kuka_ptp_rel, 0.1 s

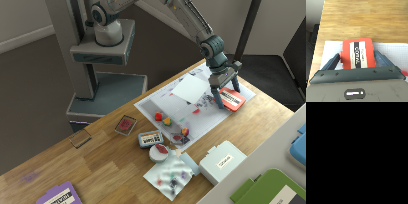R joints 32 47 -9 73 12 26 -8, 661 -450 767, 45 -34 -83, -61 -79 0, 110. Torso joints 310. Camera 416 -1145 1495, -6 66 -75, 99 10 1

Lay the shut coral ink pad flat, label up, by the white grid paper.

PTP_REL {A1 0.03, A2 -0.27, A3 0.04, A4 0.34, A5 -0.02, A6 -0.09, A7 -0.05}
